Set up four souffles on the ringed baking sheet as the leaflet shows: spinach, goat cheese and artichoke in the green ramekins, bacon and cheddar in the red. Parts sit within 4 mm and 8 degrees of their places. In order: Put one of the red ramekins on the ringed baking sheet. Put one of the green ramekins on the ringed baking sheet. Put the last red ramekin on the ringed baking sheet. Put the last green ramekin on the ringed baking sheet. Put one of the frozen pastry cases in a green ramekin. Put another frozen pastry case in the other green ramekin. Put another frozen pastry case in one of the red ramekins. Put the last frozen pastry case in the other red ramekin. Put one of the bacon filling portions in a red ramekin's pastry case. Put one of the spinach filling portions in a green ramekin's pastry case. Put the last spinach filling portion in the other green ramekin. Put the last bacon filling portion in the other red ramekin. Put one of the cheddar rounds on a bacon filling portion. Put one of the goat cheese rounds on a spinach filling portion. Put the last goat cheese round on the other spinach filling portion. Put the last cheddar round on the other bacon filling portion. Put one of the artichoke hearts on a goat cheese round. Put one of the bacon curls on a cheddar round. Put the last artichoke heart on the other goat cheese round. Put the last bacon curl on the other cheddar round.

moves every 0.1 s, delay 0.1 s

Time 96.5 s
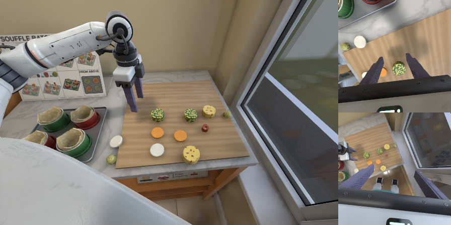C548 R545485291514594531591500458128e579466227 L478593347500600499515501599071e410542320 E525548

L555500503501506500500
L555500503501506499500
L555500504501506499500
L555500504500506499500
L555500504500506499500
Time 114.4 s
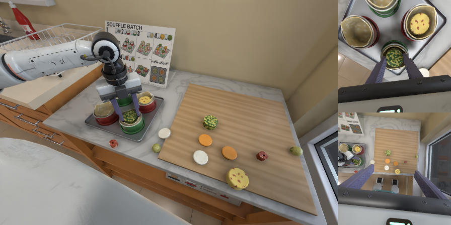C548 R545485291514594531591500458128e579467228 L464603337500600500591500542053e395542309 E525548

hold
L500500500
hold
hold
hold
L503487500
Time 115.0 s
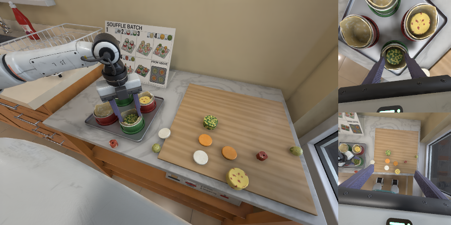C548 R545485291514594531591500458128e579467228 L464603337500600500591500542063e394542309 E525548

L508476500500500500508
L524477500
L540484499
L549492499
L552498500500499500500e546499526
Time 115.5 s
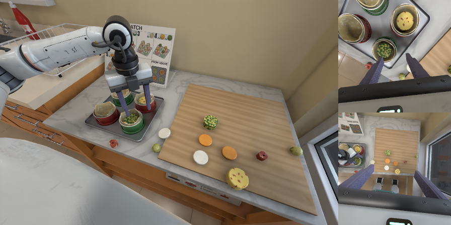C548 R545485291514594531591500458128e579466228 L480593337500600500591500542071e408541320 E525548

L553500500
L553500499
L553501499
L553500500
L553500499
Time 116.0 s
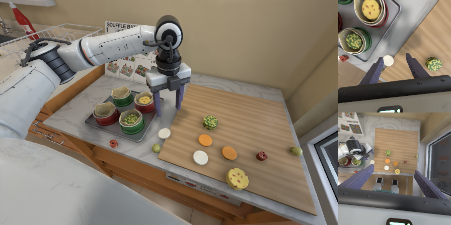C548 R545486291514594531591500458128e579467228 L509594337499600500590501543071e436541329 E525548

L553500499500499499500
L553500500
L552500500
L551504499501500499500
L548509500
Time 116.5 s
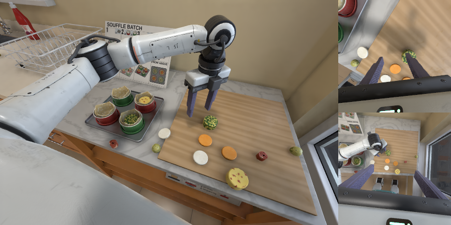C548 R545486291514594531591500458128e579467228 L538594336499600499590501544071e464540328 E525548

L533515500
L517519500
L505514501
hold
L500500501
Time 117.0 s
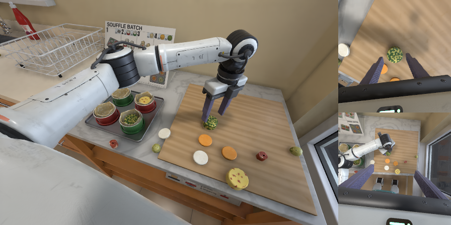C548 R545486291514594531591500458128e579467228 L547601336500600500590500544071e473542326 E525548

hold
L500501500500499500497
L500509500
L501517500
L501518500
L500513500500500500497
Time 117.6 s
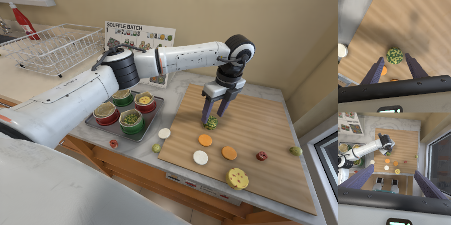C548 R545486291514594531591500458128e579467228 L547605336500600500590500544068e473544325 E525548

L499507500
L500503500500500499497
hold
L500499500500500500497
L500499500
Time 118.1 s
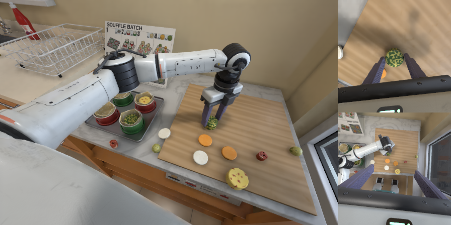C548 R545486291514594531591500458128e579467228 L547608336501600500590500544059e473546325 E525548

L500500500500500500497
L500500500
L500500500500500500497
hold
hold
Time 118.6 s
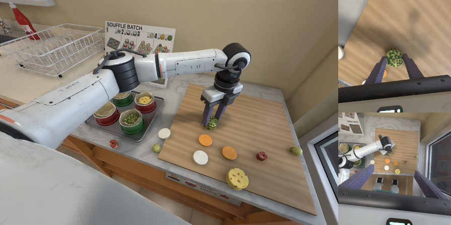C548 R545486291514594531591500458128e579467228 L547608336500600500590500544053e473545325 E525548

L500500500500500500497
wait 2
L500486500
L500472500
L499462500
L494460502
L480467508
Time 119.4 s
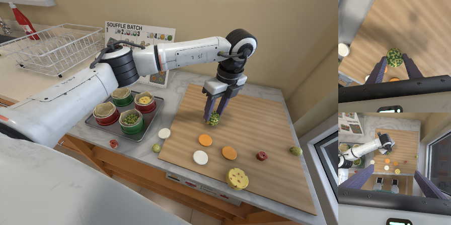C548 R545486291514594531591500458128e579467228 L547596336501600500590500544053e472538326 E525548

L465478514
L455490518
L451497520500501500500
L450500520
L450500520
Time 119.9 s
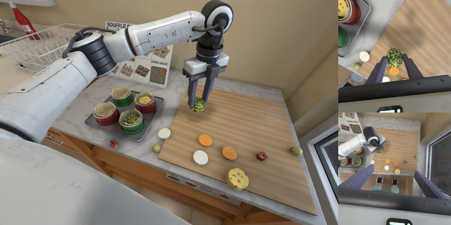C548 R545486291514594531591500458128e579467228 L525588345501600500590499544053e450537330 E525548

L450500520
L450500520
L450500520
L450500520
L450500520500501501500
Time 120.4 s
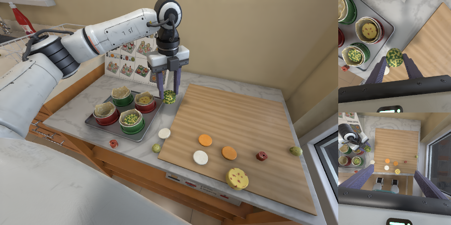C548 R545486291514594531591500458128e579467228 L498588356501600500590499543053e427538328 E525548

L450499520
L450499520
L450500520
L450500520
L450500520
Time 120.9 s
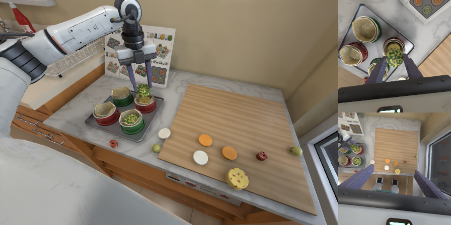C548 R545486291514594531591500458128e579467228 L470588367501600500590499543053e411538321 E525548

L450500520
L452501519
L462502515500501500500
L474503511
L487502506
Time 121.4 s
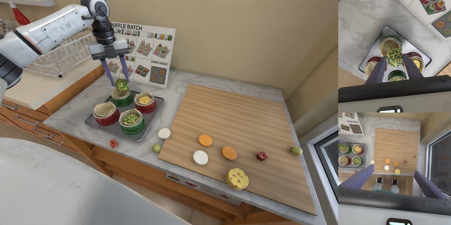C548 R545486291514594531591500458128e579467228 L446588376501600500591499542053e403538316 E525548

L496500502
hold
hold
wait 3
L502500500
hold
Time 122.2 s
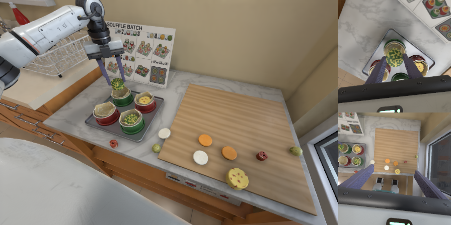C548 R545486291514594531591500458128e579467228 L444589377501600500591500542053e403538316 E525548

hold
hold
L499511500
L499522500500500501500
L499527500
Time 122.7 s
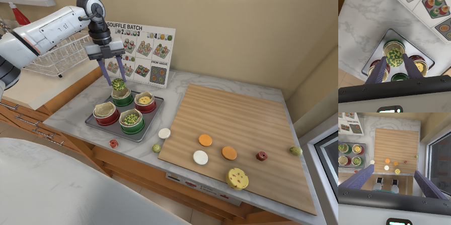C548 R545486291514594531591500458128e579467228 L444592377500600500591500542053e402539316 E525548

L500525500
L500520499
L500514500500500500510
L500507500
hold
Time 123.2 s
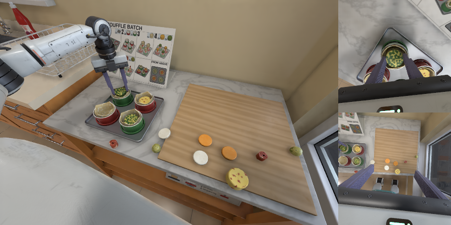C548 R545486291514594531591500458128e579467228 L444603377499600500591501542054e402542316 E525548

hold
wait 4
L499500500
hold
hold
hold
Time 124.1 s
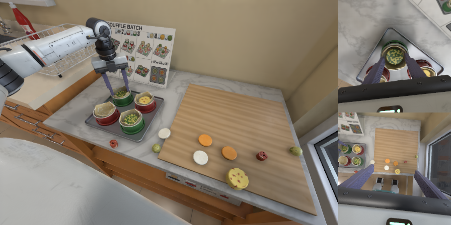C548 R545486291514594531591500458128e579467228 L444603377500600500591500542063e402542315 E525548

L502487498
L507475494500500500508
L520476483
L533485472
L539493466
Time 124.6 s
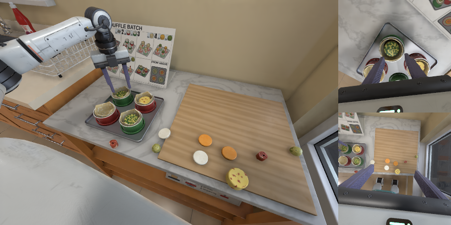C548 R545486291514594531591500458128e579467228 L452594370499600500591500542071e402540316 E525548

L541498464e505497504
L542500464
L542500464499499499500
L542501464
L542500464
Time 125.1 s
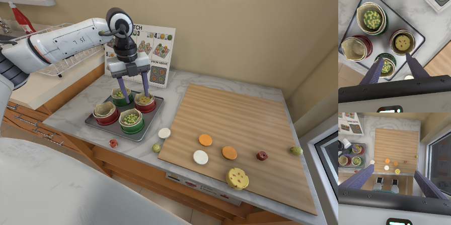C548 R545485291514594531591500458128e579466228 L475593351500600500590500543071e408540320 E525548

L543500464500500500500
L542500464
L542500464
L542500464
L542500464
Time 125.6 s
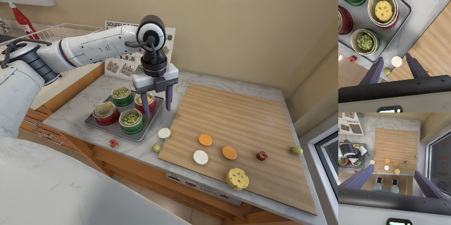C548 R545485291514594531591500458128e579466228 L498593331499600501590500543071e425541327 E525548

L542500464
L541500464e542496507
L541500464499499499500e545488504
L542500464e545485502
L542500465
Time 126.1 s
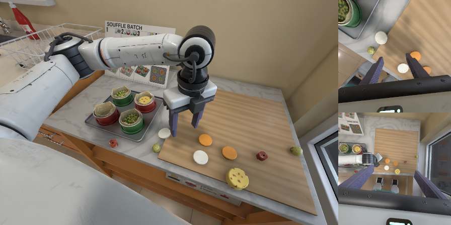C548 R545485291514594531591500458128e579466228 L521593311499600500590501544071e450537330 E525548

L542500465
L542500464
L542500464
L542500464
L541504465
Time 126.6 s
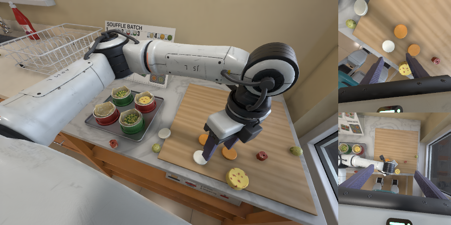C548 R545485291514594531591500458128e579466228 L544593291499600500590501544071e478535324 E525548

L538508467
L526515477
L514519489500499499500
L505513497
L501504499500500499500
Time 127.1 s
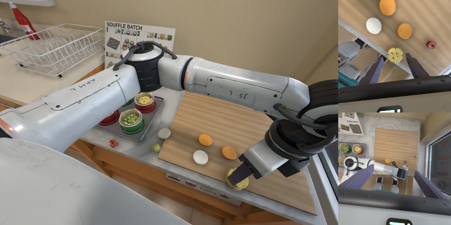C548 R545485291514594531591500458128e579466228 L557600281499600500589501545071e491538317 E525548

hold
hold
L500510501500500500497
L500518500
L500518500
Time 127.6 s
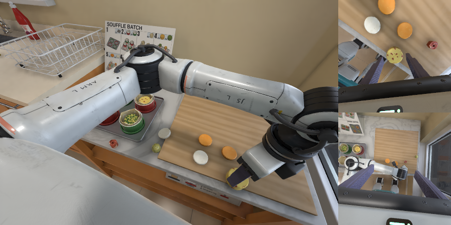C548 R545485291514594531591500458128e579467228 L556604281500600500590500545068e491540317 E525548

L500513500500500499497
L500508500
L500502501500500500497
hold
L500499500500501500497
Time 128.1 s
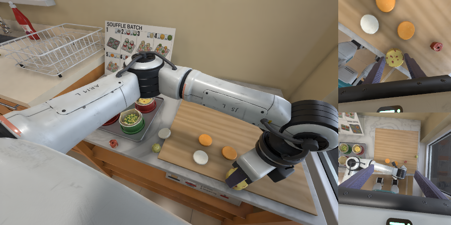C548 R545485291514594531591500458128e579466228 L557608281500600500590500545062e490542317 E525548

hold
L500500500500500500497
hold
L500500500500500500497
hold
L500500500500500500497
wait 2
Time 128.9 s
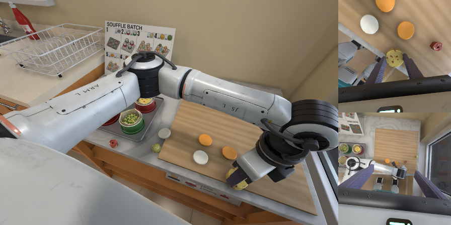C548 R545485291514594531591500458128e579466228 L556608281500600500590500544053e490542317 E525548

hold
L500487500
L500474500
L499464500
L496461502
L484467509
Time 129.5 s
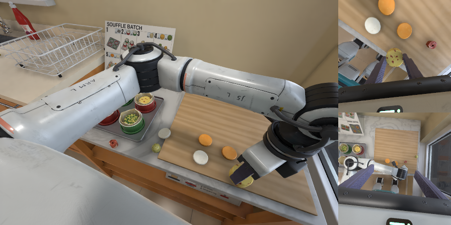C548 R545485291514594531591500458128e579466228 L556596281500600500590500544053e490534318 E525548

L471477516
L461488522
L457496524
L455500525e452493517
L454500525500501501500e449491514
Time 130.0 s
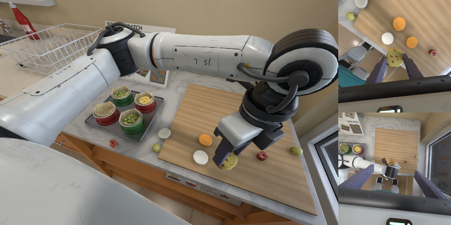C548 R545485291514594531591500458128e579467228 L538587291501600500590499544053e469531327 E525548

L454500525e449496510
L454501525e447503507
L454500525
L454500525
L454500525
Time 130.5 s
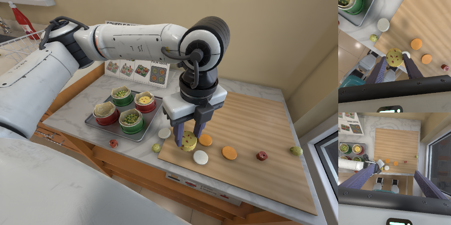C548 R545485291514594531591500458128e579467228 L513587305501600500590499543053e439532330 E525548

L454500525
L455500526
L455500526500501501500
L455500525
L454500525
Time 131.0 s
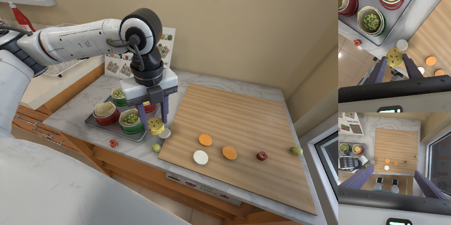C548 R545485291514594531591500458128e579466228 L487587319501600500591499542053e411535321 E525548

L454500525
L455500525
L455500525
L455499525
L455499525
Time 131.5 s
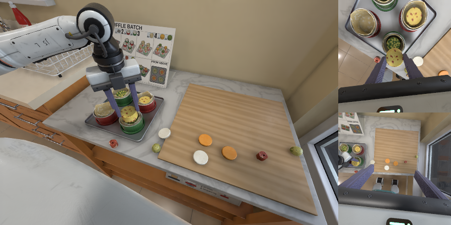C548 R545485291514594531591500458128e579466228 L462587333501600500591500542053e391536307 E525548

L455500525
L455500525
L457501523501501501500
L466502518
L477502513
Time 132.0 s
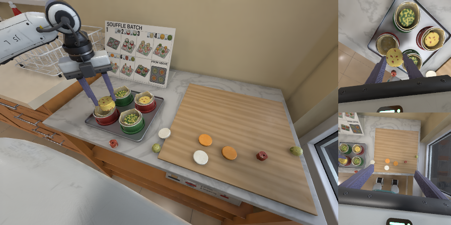C548 R545485291514594531591500458128e579466228 L438588345500600500591500542053e383536296 E525548

L488502507
hold
L500500500
hold
hold
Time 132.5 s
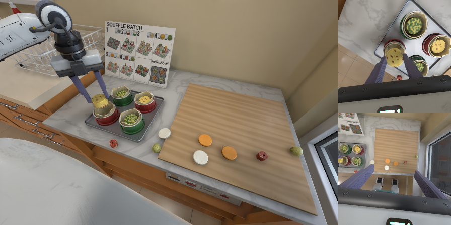C548 R545485291514594531591500458128e579466228 L434588348500600500591500542053e382536295 E525548

hold
L500511500
L500522500
L500527500
L500525500
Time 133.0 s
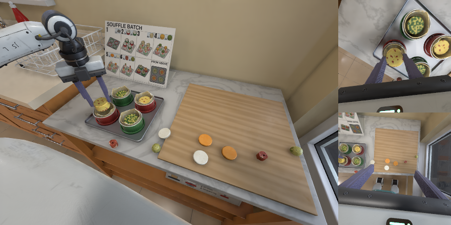C548 R545485291514594531591500458128e579466228 L434596348500600500591500542053e382537294 E525548

L500519500
L500514500500500499510
L500507500
L500502500500500500500
hold
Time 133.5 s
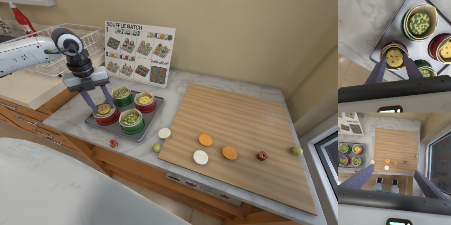C548 R545485291514594531591500458128e579466228 L434603348500600500591500542063e381537294 E525548

hold
hold
L503487499
L508476498
L522477494500501500503
Re500500501 L536484489500503500500e513497519
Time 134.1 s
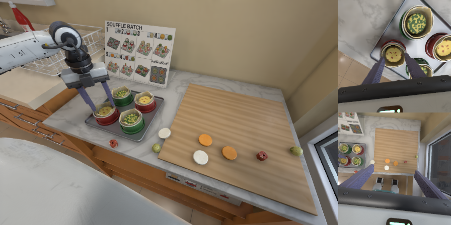C548 R545485291514594531591500458128e579466228 L436596347500600501591500541063e383537296 E525548

L545492486500503500500e518497524
L549497485500503500500e522499526
L550501485499503500500e525502528
L549501485499503500500e529501529
L549500485500503499500e531500527
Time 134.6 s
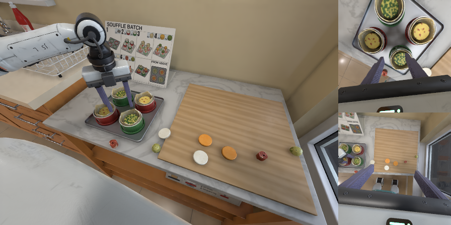C548 R545485291514594531591500458128e579467228 L462593340499600500593500536066e396537311 E525548

L550499485500503499500e534500526
L550500485500504499500e538500525
L549501485500504499500e541500523
L549500485500503500500e543500521
L549500485500503500500e546500519
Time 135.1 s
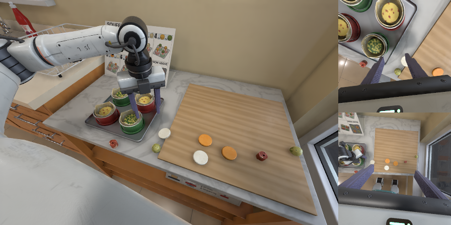C548 R545485291514594531591500458128e579467228 L489593332500600500595500530066e418537325 E525548

L550500485500503499500e547499515
L550500485500503499500
L549500485500503499500
L549500485500503499500
L549500485500503499500
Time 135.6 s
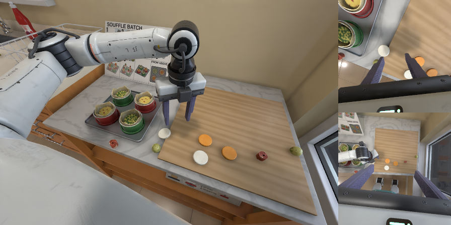C548 R545485291514594531591500458128e579467228 L516594323499600500597501525066e445536330 E525548

L548503486500504499500
L542513488500503499500
L532524490500502499500
L518527494
L507524498
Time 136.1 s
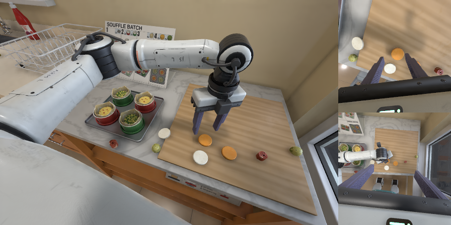C548 R545485291514594531591500458128e579467228 L538600317499600500598501520066e465540328 E525548

L501514500
hold
hold
L500509500500500500497
L500517500
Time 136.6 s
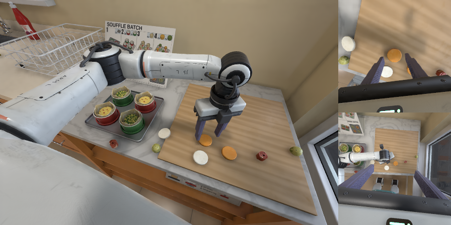C548 R545485291514594531591500458128e579467228 L539606317500600500598500520066e465542328 E525548

L499518500
L499513500
L500507500501501500497
hold
L500500500500500500497
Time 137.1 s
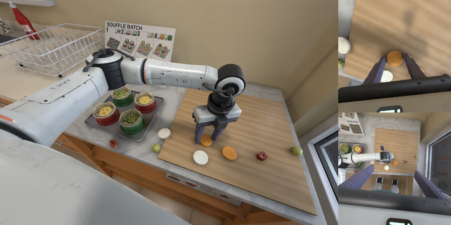C548 R545485291514594531591500458128e579467228 L539613316500600501598500519060e465545328 E525548

hold
L500500500500500500497
hold
L500500500500500500497
hold
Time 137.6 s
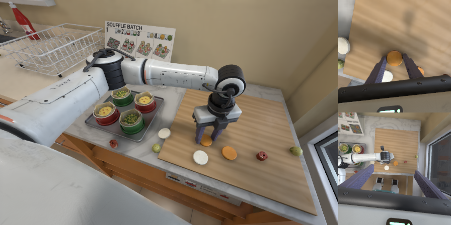C548 R545485291514594531591500458128e579467228 L539613317500600500598500519052e465545328 E525548

L500500500500500500497
hold
L500498500
L500488500
L500475500
L499465501
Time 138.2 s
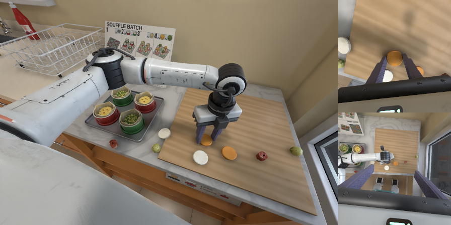C548 R545485291514594531591500458128e579467228 L539609316500600500598500519051e465543328 E525548

L496461503
L487467511500498500500
L475476519500497500500
L466487526499496500500
L461496530499495500500
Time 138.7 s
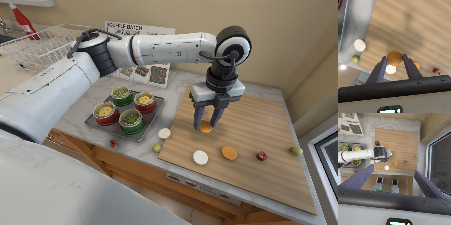C548 R545486291514594531591500458128e579467228 L531592323500600501598500522051e455535330 E525548

L460500532500495500500
L460500532500496501500
L459500531500496501500
L459501531500495501500
L459500532500495500500
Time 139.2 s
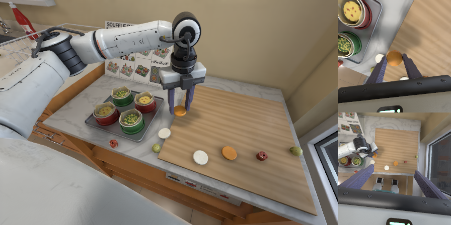C548 R545486291514594531591500458128e579467228 L509592340500600500595500531051e433536329 E525548

L460500532500495500500
L460500532500495501500
L460500531500495501500
L460500531501495500500e478495491
L461501529501496500500e479497492
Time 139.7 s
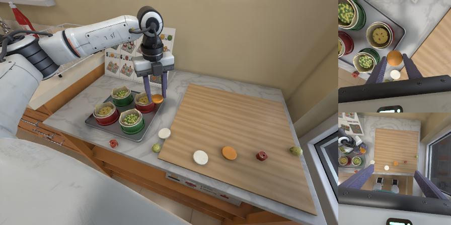C548 R545485291514594531591500458128e579467228 L486592357500600499592500540051e418536325 E525548

L469501523500497500500e486501494
L479503516500497501500e493501497
L490503509
hold
L500500500
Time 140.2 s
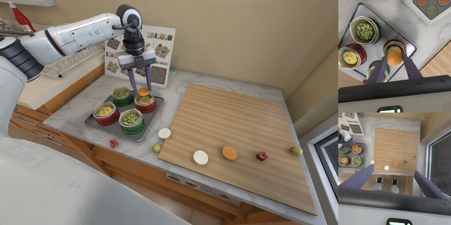C548 R545486291514594531591500458128e579467228 L474593366500600500590500544051e414536323 E525548

hold
L500501500
L500508500
L501515500
L501517500
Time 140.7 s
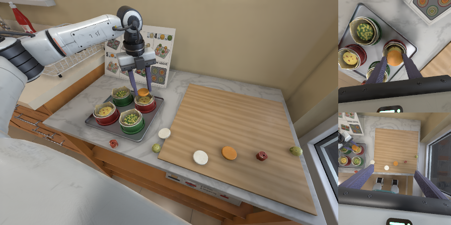C548 R545486291514594531591500458128e579467228 L474596366500600500590500544051e414538323 E525548

L500516500
L500512500
L500509500500500500506
L500505500
hold
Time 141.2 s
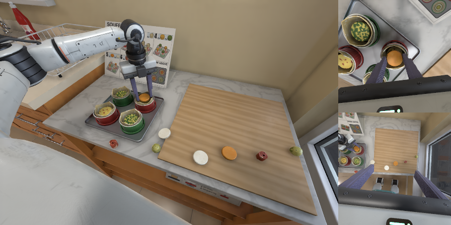C548 R545486291514594531591500458128e579467228 L474603366500600500590500544051e414540323 E525548

hold
hold
hold
L502488498
L506476494500500500508
L516476482
